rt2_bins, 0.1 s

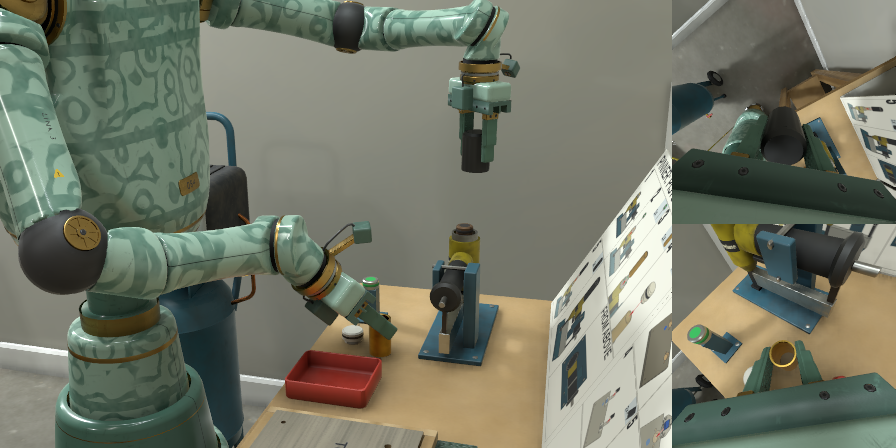R 442 -20 845, 51 49 -71, 70 -72 1, 31. L 532 307 1027, -1 0 -100, 71 -70 -1, 46. Base. Camera 701 -1023 1337, -29 91 -31, 96 29 -3

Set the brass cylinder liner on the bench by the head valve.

0 128 128 128 128 128 128 125 128 128 128 128 128 128 171 128 128 128
